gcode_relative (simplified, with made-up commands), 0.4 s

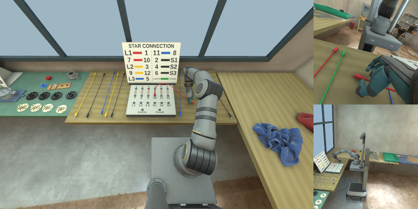R 450 -104 25, -17 -41 -90, -92 38 0, 16, tips 14 19 90, 14 60 92, 5 36 62. Base. Head 0 57. Camera 10 158 664, 54 0 -84, 0 -100 0

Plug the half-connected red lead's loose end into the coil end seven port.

G91 G1 X0.3 Y-0.9 Z-2.6 A0.0 B0.0 C0.0 S16.5
